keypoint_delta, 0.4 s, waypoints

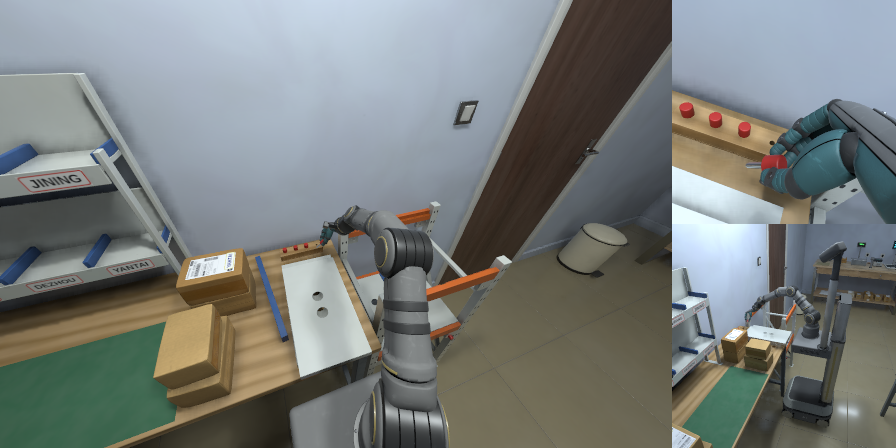R -50 600 634, -45 87 -17, -17 10 98, 12, tips 13 28 105, 17 53 105, 3 52 105. Base. Camera 711, 0 63 78, 100 0 0

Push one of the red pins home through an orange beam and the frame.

R554518485431451516447458491t501509498i500494498m500497499 B500500500
